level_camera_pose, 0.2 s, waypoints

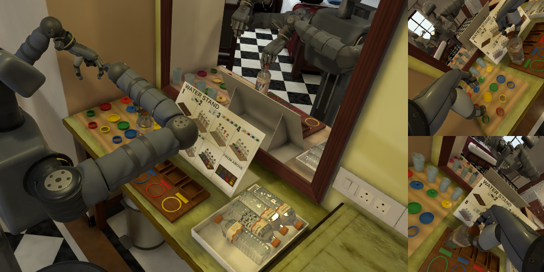R -164 739 1069, -1 100 0, 71 0 70, 12, tips 15 28 124, 16 66 125, 7 45 63, -10 43 56, -22 42 51. L -394 688 1212, 0 100 0, -94 0 -33, 53, tips 15 -13 124, 24 -80 125, 6 -81 125, -10 -40 66, -22 -39 60. Base. Camera 966, 5 62 79, 100 -7 0
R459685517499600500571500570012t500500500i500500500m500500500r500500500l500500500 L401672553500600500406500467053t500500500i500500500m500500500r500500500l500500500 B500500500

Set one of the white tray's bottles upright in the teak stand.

R459684518499600500571500570000t502517495i502483495 L401672553500600500406500467052r500500499
